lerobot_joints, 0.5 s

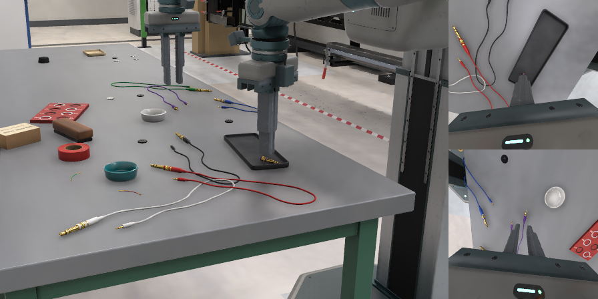R joints 88 48 -93 116 -93 86 -21, 540 -235 74, 0 0 -100, 100 -2 0, 20. L joints 93 47 -107 119 -95 76 10, 521 236 34, 0 0 -100, -88 -47 0, 0. Torso joints 705. Base. Camera 1033 1187 387, -39 -87 -32, -91 40 1
{"right_j1.pos": 88.1, "right_j2.pos": 47.9, "right_j3.pos": -93.3, "right_j4.pos": 116.0, "right_j5.pos": -93.3, "right_j6.pos": 86.2, "right_j7.pos": -20.7, "right_grip.pos": 16, "left_j1.pos": 93.3, "left_j2.pos": 47.4, "left_j3.pos": -107.0, "left_j4.pos": 118.7, "left_j5.pos": -95.3, "left_j6.pos": 76.3, "left_j7.pos": 9.7, "left_grip.pos": 0, "t1.pos": 705.3, "forward.pos": 0.0, "left.pos": 0.0, "turn_left.pos": 0.0}

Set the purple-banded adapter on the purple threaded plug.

{"right_j1.pos": 88.0, "right_j2.pos": 47.9, "right_j3.pos": -93.3, "right_j4.pos": 116.0, "right_j5.pos": -93.3, "right_j6.pos": 86.2, "right_j7.pos": -20.7, "right_grip.pos": 16, "left_j1.pos": 92.5, "left_j2.pos": 46.6, "left_j3.pos": -107.8, "left_j4.pos": 118.5, "left_j5.pos": -96.6, "left_j6.pos": 75.2, "left_j7.pos": 10.6, "left_grip.pos": 0, "t1.pos": 705.7, "forward.pos": -0.1, "left.pos": 0.0, "turn_left.pos": 0.0}
